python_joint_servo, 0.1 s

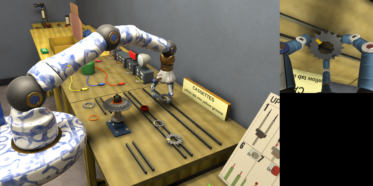R joints -19 63 -14 51 14 67 -74, 670 145 43, 0 0 -100, 15 99 0, 74, tips 0 -46 147, 39 22 146, -39 22 147. Torso joints 580. Base. Camera 75 -716 603, 41 78 -46, 89 -46 2
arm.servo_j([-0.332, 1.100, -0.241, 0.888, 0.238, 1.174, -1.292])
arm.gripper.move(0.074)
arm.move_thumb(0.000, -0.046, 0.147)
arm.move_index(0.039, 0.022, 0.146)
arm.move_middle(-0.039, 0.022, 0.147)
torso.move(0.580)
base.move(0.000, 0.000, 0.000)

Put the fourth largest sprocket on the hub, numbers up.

arm.servo_j([-0.335, 1.070, -0.244, 0.919, 0.237, 1.173, -1.288])
arm.gripper.move(0.060)
arm.move_thumb(0.000, -0.041, 0.146)
arm.move_index(0.033, 0.019, 0.145)
arm.move_middle(-0.034, 0.019, 0.146)
